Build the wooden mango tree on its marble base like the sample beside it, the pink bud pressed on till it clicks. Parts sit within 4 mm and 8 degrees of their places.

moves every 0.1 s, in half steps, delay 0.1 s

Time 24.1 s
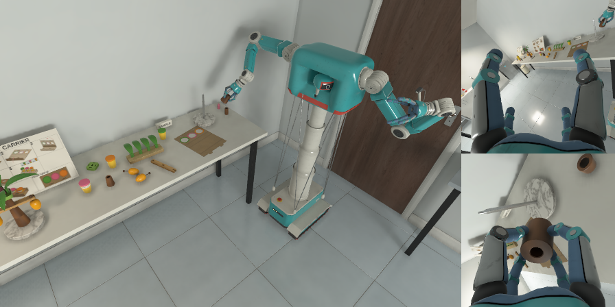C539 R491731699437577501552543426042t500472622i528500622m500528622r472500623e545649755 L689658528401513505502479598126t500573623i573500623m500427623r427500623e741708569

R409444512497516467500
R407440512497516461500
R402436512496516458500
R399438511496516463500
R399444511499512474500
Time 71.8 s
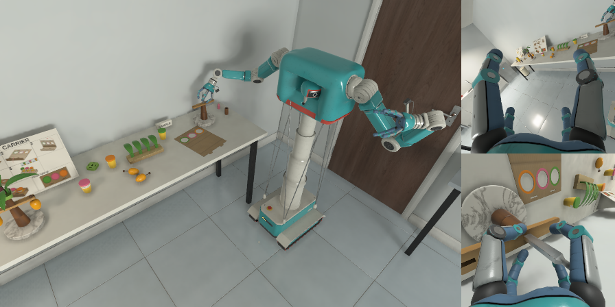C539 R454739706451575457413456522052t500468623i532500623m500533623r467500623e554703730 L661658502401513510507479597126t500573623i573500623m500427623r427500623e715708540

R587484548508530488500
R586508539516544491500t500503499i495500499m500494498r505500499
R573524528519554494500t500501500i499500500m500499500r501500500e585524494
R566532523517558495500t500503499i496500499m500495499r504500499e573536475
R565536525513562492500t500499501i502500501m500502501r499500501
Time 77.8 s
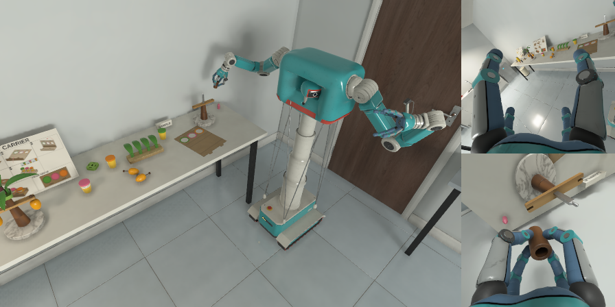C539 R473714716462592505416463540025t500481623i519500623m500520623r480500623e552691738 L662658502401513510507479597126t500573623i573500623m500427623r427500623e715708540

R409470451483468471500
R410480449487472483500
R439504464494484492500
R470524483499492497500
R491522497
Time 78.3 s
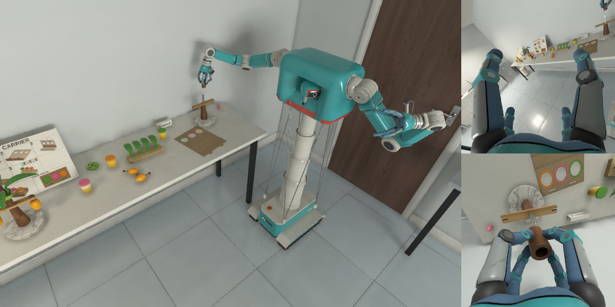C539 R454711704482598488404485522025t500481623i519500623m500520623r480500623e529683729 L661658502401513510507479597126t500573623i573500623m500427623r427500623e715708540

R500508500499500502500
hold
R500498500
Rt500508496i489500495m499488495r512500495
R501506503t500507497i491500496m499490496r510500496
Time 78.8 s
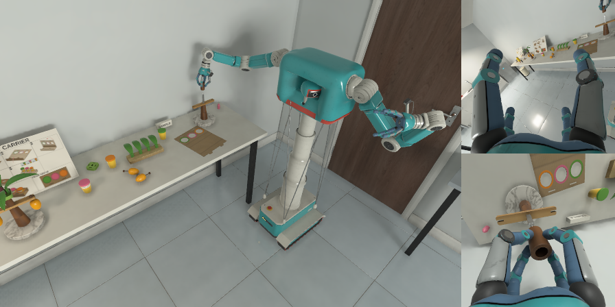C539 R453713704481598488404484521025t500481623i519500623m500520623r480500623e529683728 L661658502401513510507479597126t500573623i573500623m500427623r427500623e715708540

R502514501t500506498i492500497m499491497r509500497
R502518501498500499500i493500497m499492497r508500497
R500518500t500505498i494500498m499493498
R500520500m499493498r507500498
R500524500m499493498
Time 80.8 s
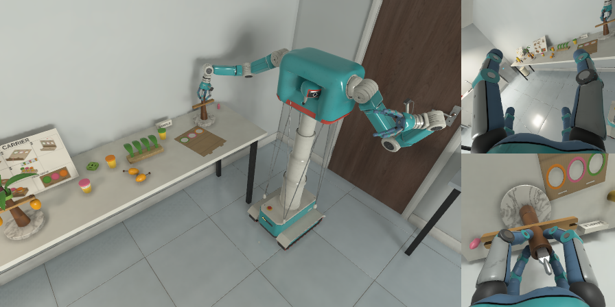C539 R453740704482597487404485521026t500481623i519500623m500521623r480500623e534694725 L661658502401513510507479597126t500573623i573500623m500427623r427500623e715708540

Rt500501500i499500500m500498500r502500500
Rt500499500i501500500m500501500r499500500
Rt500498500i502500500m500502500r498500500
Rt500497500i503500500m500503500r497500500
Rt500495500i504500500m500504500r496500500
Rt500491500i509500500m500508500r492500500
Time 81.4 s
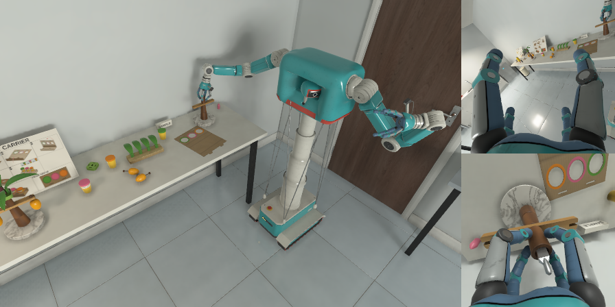C539 R453740704482597487404485521033t500477623i523500623m500524624r477500623e534694725 L661658502401513510507479597126t500573623i573500623m500427623r427500623e715708540

hold
hold
Rt500498500
hold
Rr499500500
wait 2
R501488503
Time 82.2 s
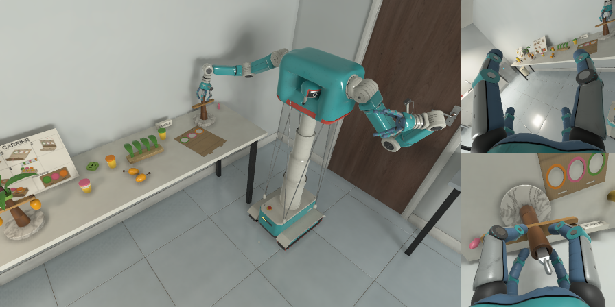C539 R453740704482597487404485521048t500469623i530500623m500531624r469500623e534694724 L661658502401513510507479597126t500573623i573500623m500427623r427500623e715708540

R503476503
R507456505
R511436506
R512412502504488501500
R512404496508476503500t500496500i504500500m500504500r497500500
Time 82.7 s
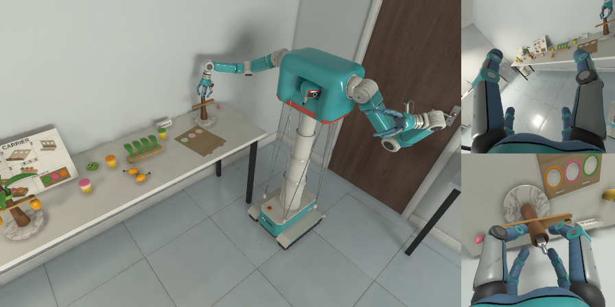C539 R455729705482597487403484520048t500469623i530500623m500531624r469500623e534689729 L661658502401513510507479597126t500573623i573500623m500427623r427500623e715708540

R509428482511470506500t500488500i512500500m500512500r488500500
R506462472510472508500t500487500i514500500m500513500r486500500
R500484481505482504500
hold
R500498500t500498500
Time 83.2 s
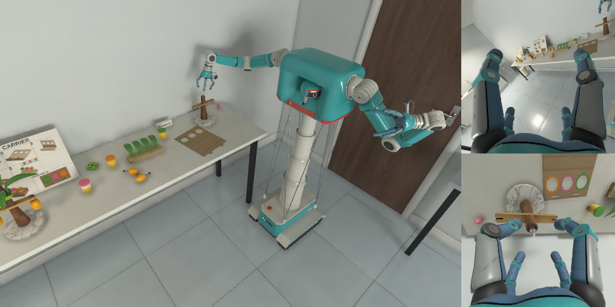C539 R456716701480597490402479498073t500457623i543500624m500543624r457500623e532684730 L661658502401513510507479597126t500573623i573500623m500427623r427500623e715708540

Rr499500500
hold
B503500500
B508500500
B513500500
R497500497502500501500 B519500500
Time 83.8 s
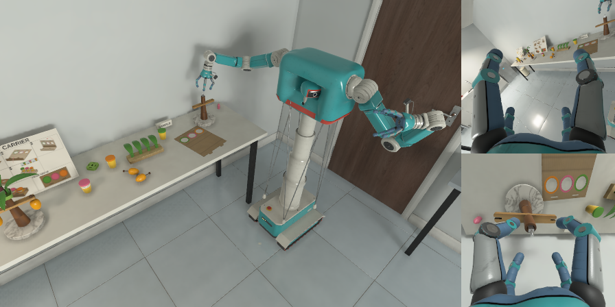C539 R455716699480597490402479498075t500455623i545500623m500544624r455500623e530684728 L660658501401513510507479598126t500573623i573500623m500427623r427500623e712708538

B524500500
R498498499500500500500 B530500500
B535500500
B540500501
B545500501
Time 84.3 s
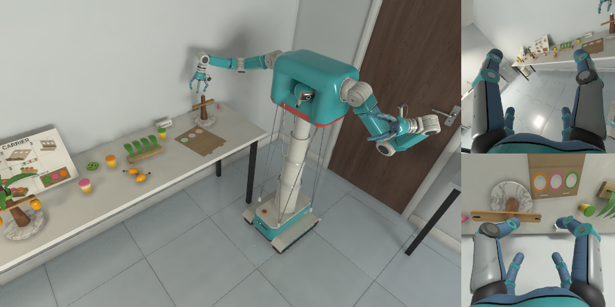C539 R442716689479597490402479498075t500455623i545500623m500544624r455500623e516684718 L647658491401513510507479598126t500573623i573500623m500427623r427500623e699708528

B549500501
B553500501
B557500501
B561500501
B564500502
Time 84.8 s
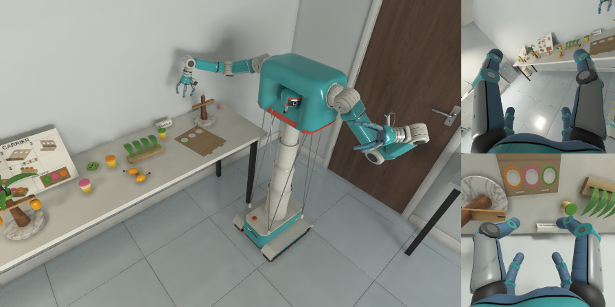C539 R420716672479597490402479498075t500455623i545500623m500544624r455500623e493684699 L625658473401513510507479598126t500573623i573500623m500427623r427500623e675708509

B567500502
B568501502
B570501502
B572500500
B574500499
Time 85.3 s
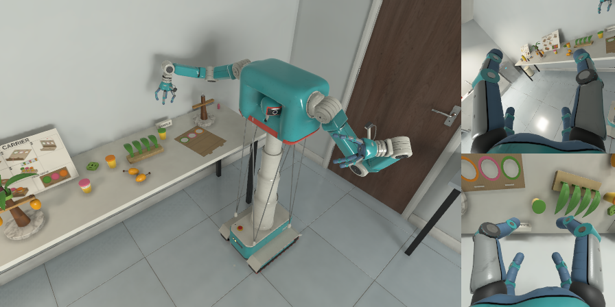C539 R390716647479597490402479497075t500455623i545500623m500544624r455500623e462684675 L596658450401513509506479598126t500573623i573500623m500427623r427500623e646708486

B573500499
B574500499
B573500499
B572500500
B571500500
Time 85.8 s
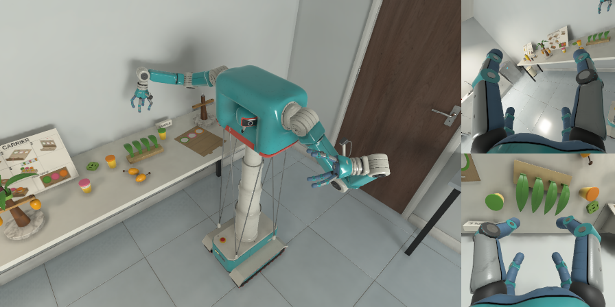C539 R361716624479597490402479497075t500455623i545500623m500544624r455500623e437684655 L568658427401513509506479598126t500573623i573500623m500427623r427500623e621708466

B570500500
B567500500
B565500500
B562500500
B558500501
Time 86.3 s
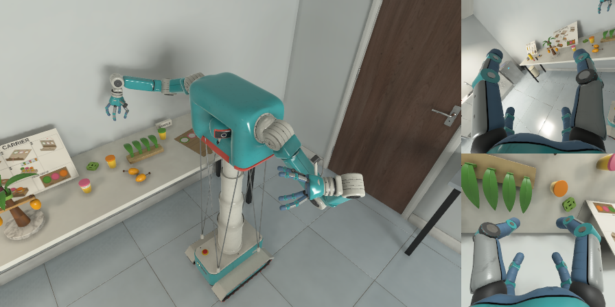C539 R329716599480597490402479497075t500455623i545500623m500544624r455500623e402684627 L536658401401513509506479598126t500573623i573500623m500427623r427500623e587708438

B556500501
B552500501
B547500501
B542500501
B537500501
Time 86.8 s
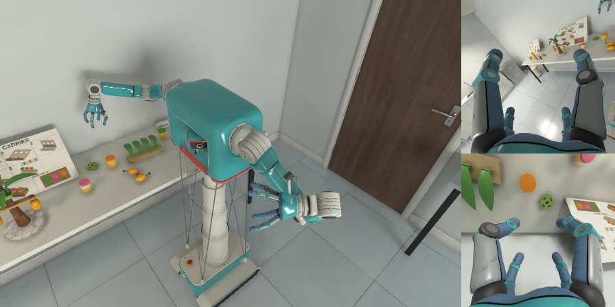C539 R307716581480597490402479497075t500455623i545500623m500544624r455500623e381684610 L513658383401513509506479598126t500573623i573500623m500427623r427500623e565708421

B532500501
B527500501
B522500501
B516500501
B510500501
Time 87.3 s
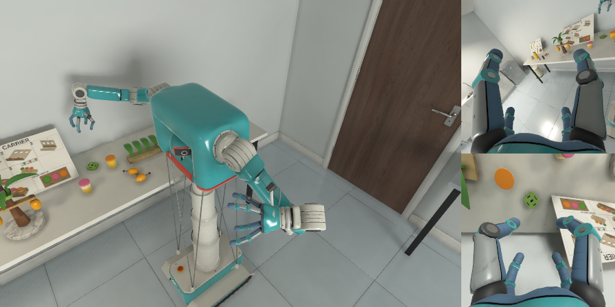C539 R295716571480597490402479497075t500455623i545500623m500544624r455500623e370684601 L501658374401513509506479598126t500573623i573500623m500427623r427500623e555708413

B505501501
hold
hold
hold
hold
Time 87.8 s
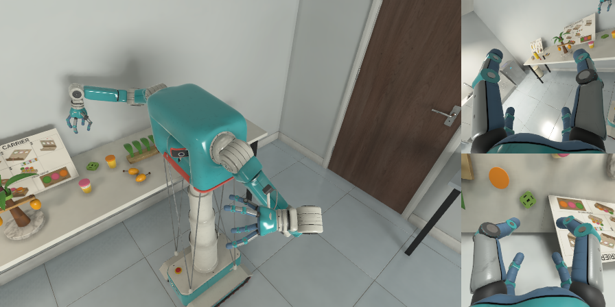C539 R293716570479597490402479497075t500455623i545500623m500544624r455500623e369684600 L500658373401513509506479598126t500573623i573500623m500427623r427500623e554708412

R499516496506486506500 B500500500
R499538491514470514500
R501558492521454518500
R501568492527444520500
R500574494530436513500
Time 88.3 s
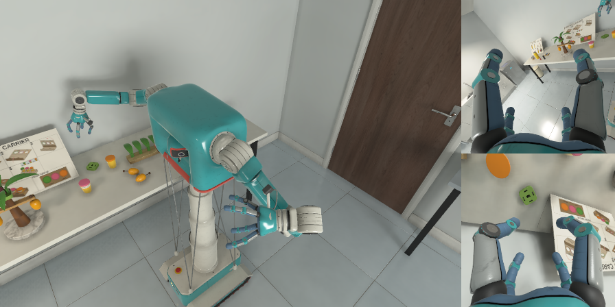C539 R293726569471596496409471469075t500455623i545500623m500544624r455500623e373687602 L500658373401513509506479598126t500573623i573500623m500427623r427500623e554708412

R498574495529432502500
R495572496524434487500
R495568496519436477500
R495566496512438472500
R497568497506438470500
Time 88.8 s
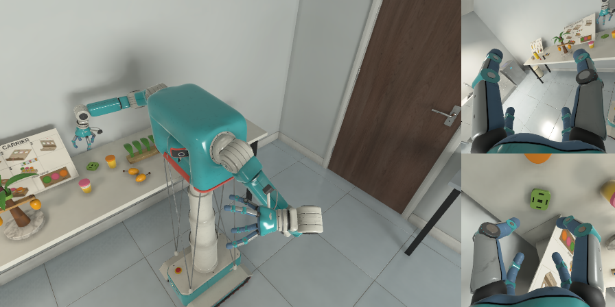C539 R292746567480598500445489417075t500455623i545500623m500544624r455500623e367687597 L500658373401513509506479598126t500573623i573500623m500427623r427500623e554708412

R498578495506438472500
R498588495505440479500
R497576497502460488500
R497554501502482494500
R499526502
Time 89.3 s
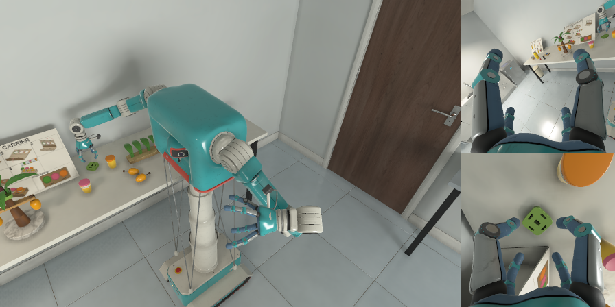C539 R292767566499600499487499401075t500455623i545500623m500544624r455500623e359693582 L500658373401513509506479598126t500573623i573500623m500427623r427500623e554708412

R502506501
hold
hold
R499518502499500502500
R501538503
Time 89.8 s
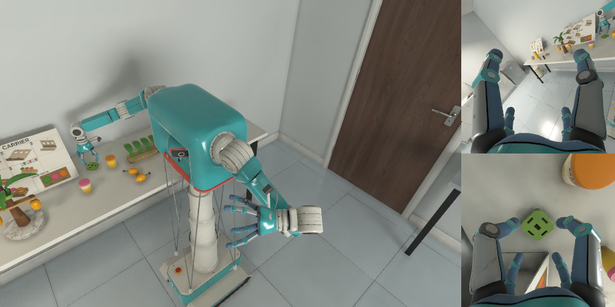C539 R291770566499600500488500401075t500455623i545500623m500544624r455500623e359694581 L500658373401513509506479598126t500573623i573500623m500427623r427500623e554708412

R502546501
R499544502
R500538500
R502530501
R502520501
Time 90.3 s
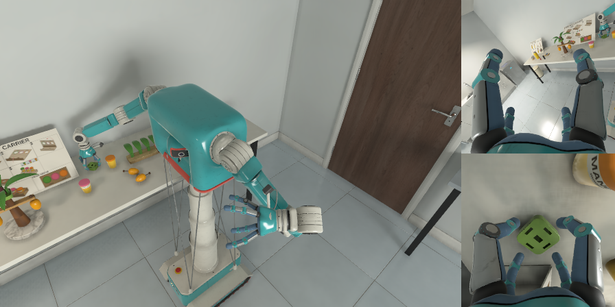C539 R292782567499600499488499401075t500455623i545500623m500544624r455500623e357698573 L500658373401513509506479598126t500573623i573500623m500427623r427500623e554708412

R500512500
hold
hold
hold
Rt500505500i495500500m500495500r505500500
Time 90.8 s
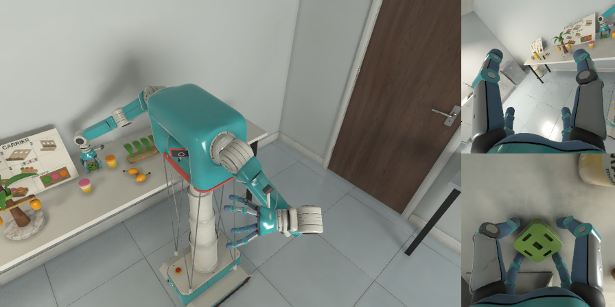C539 R292785567499600499488499401075t500455623i545500623m500544624r455500623e357698571 L500658373401513509506479598126t500573623i573500623m500427623r427500623e554708412

hold
Rt500505500i495500500r505500500
Rt500505500i495500500m500494500r505500500
Rt500505500i495500500m500494500r505500500
Rt500505500i495500500m500494500r505500500
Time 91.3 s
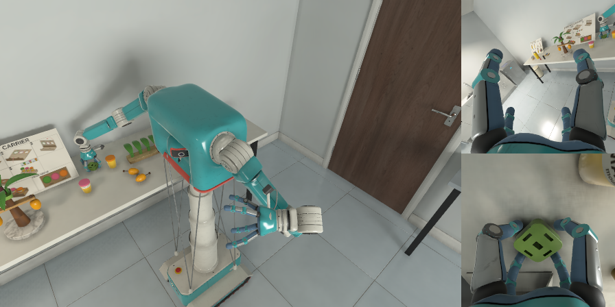C539 R292785567499600499488499401062t500462623i539500624m500538624r461500624e357698571 L500658373401513509506479598126t500573623i573500623m500427623r427500623e554708412

Rt500506500i494500500m500494500r506500500
Rt500506500i494500500m500494500r506500500
Rt500500499i494500500m500499500r506500500
Rt500505498i494500498m500492497r506500498
Rt500510497i486500496m500484495r514500496
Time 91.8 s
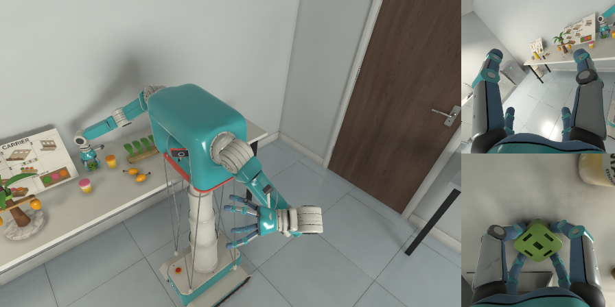C539 R292784567499600499488499401056t500465623i534500624m500534624r466500624e357698571 L500658373401513509506479598126t500573623i573500623m500427623r427500623e554708412

Rt500516495i479500492m500478492r521500492
Rt500516495i479500492m500478492
hold
hold
R500486500
R500472500
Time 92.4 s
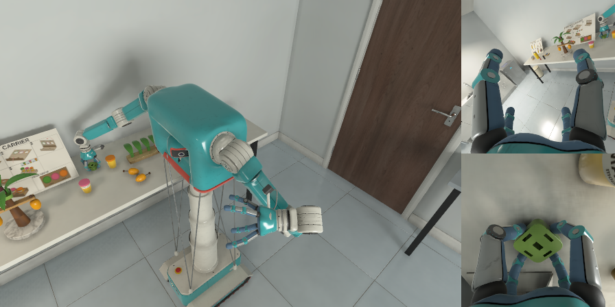C539 R291784567499600499488499401052t500467623i533500623m500533623r467500623e357698572 L500658373401513509506479598126t500573623i573500623m500427623r427500623e554708412

R504448506502502501500
R507426509501508503500
R514406520500518511500
R520396526502528520500
R527388531503538527500
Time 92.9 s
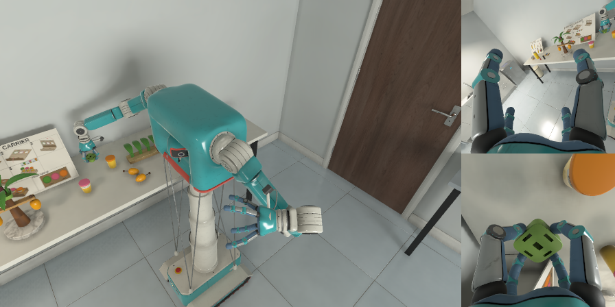C539 R294763571491600502475500403052t500467623i533500623m500533623r467500623e365691592 L500658373401513509506479598126t500573623i573500623m500427623r427500623e554708412

R529384531501544532500
R527384533496548518500
R525384532489548494500
R522384533485546476500
R522386535485544469500e487456508
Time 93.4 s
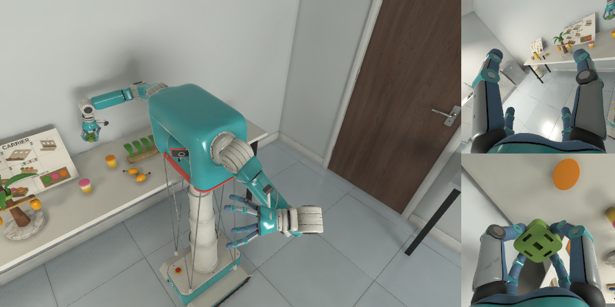C539 R301732580487599504437495423052t500467623i533500623m500533623r467500623e374675608 L500658373401513509506479598126t500573623i573500623m500427623r427500623e554708412

R521406531490532475500e490466505
R518434521496520486500e497470508
R510464514
R502486505
hold
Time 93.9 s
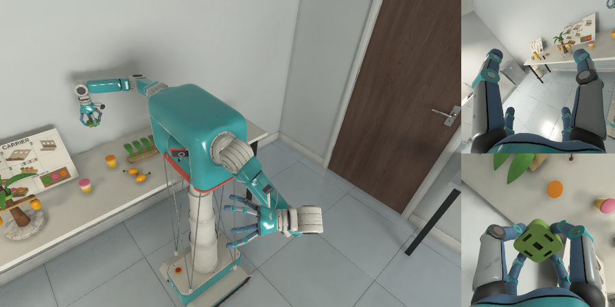C539 R305717585499600501424500435052t500467623i533500623m500533623r467500623e373669610 L500658373401513509506479598126t500573623i573500623m500427623r427500623e554708412

hold
hold
hold
B499500500
B496500500
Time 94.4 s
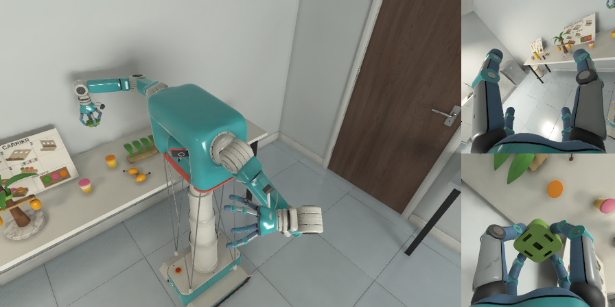C539 R305717585499600501424500435052t500467623i533500623m500533623r467500623e373669610 L500658373401513509506479598126t500573623i573500623m500427623r427500623e554708412

B490500500
B484500500
B478500500
B472500500
B466500499
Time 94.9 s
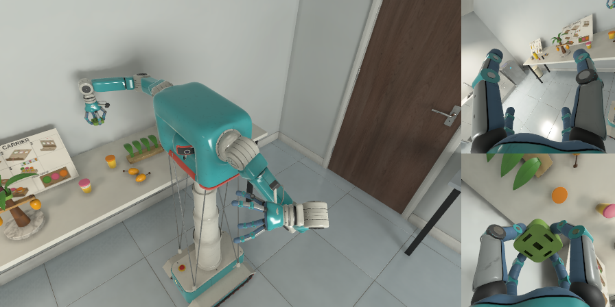C539 R313717591499600501424500435052t500467623i533500623m500533623r467500623e381669616 L508658379401513509506479598126t500573623i573500623m500427623r427500623e562708418

B461500499
B456500499
B451500499
B447500499
B443500499
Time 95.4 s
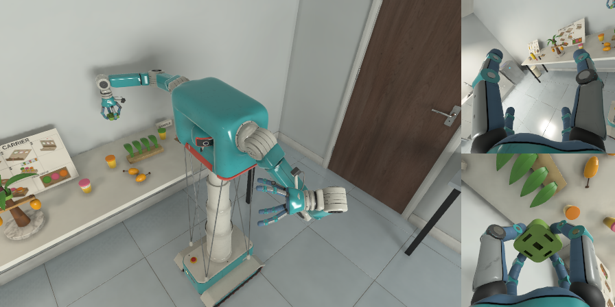C539 R333717607499600501424500435052t500467623i533500623m500533623r467500623e401669632 L528658395401513509506479598126t500573623i573500623m500427623r427500623e581708434

B438500499
B435500499
B433500499
B431500498
B430500498
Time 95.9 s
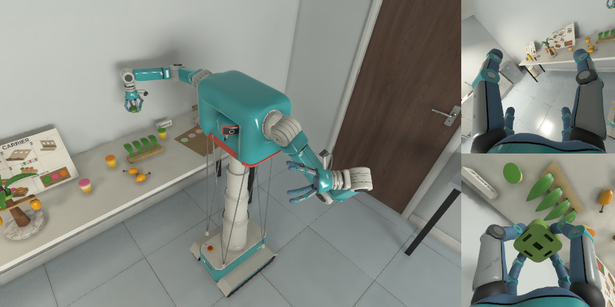C539 R361717630499600501424500435052t500467623i533500623m500533623r467500623e429669654 L555658417401513509506479598126t500573623i573500623m500427623r427500623e609708456

B427500499
B427500499
B427500499
B427500499
B428500499
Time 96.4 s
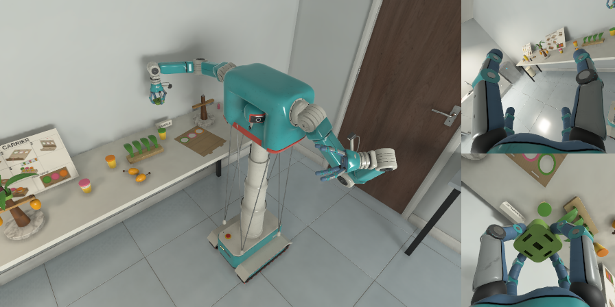C539 R392717655499600501424500435052t500467623i533500623m500533623r467500623e460669679 L586658442401513509506479598126t500573623i573500623m500427623r427500623e640708481

B429500499
B431500499
B433500499
B436500499
B439500499
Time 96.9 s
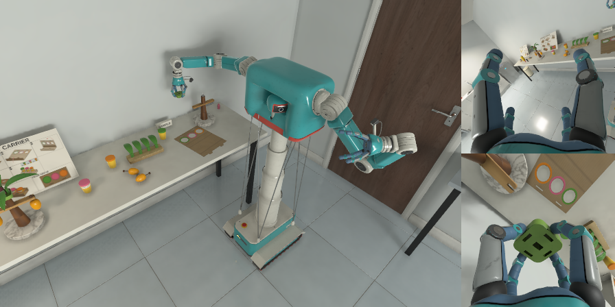C539 R419717677499600501424500435052t500467623i533500623m500533623r467500623e484669698 L613658463401513509507479598126t500573623i573500623m500427623r427500623e663708499

B443500499
B447501499
B452501500
B457500502
B462500503
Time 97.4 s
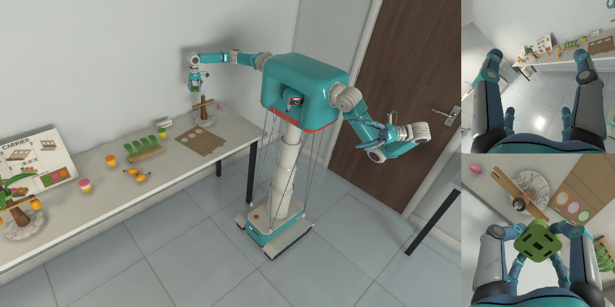C539 R444717697499600501423500436052t500467623i533500623m500533623r467500623e512669721 L637657483401513510507479597126t500573623i573500623m500427623r427500623e690708520

B467500503
B472500503
B479500503
B485500503
B491500502
